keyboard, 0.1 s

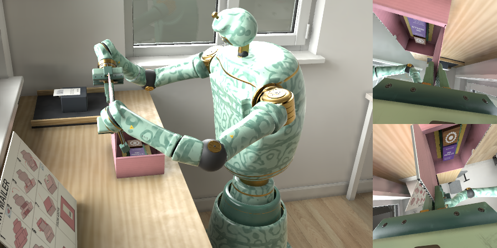R -254 630 1440, 18 62 -77, 98 -1 22, 3. L -213 669 1272, -16 62 77, -98 2 -22, 8. Base. Camera 839, 2 45 89, 100 -4 0

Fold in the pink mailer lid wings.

R> x2 L> a1
